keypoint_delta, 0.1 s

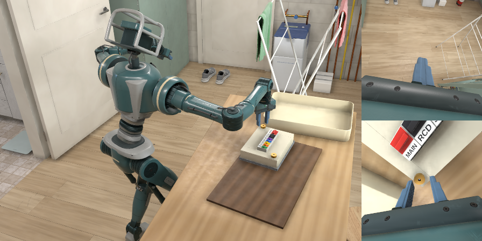R 346 1072 1647, 0 100 0, -92 0 -39, 36. L -124 1020 2380, 47 68 57, 79 -2 -62, 0. Base. Camera 1173, -3 53 85, 100 5 0

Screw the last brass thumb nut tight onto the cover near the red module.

R478459496514500505487500494 L500500500
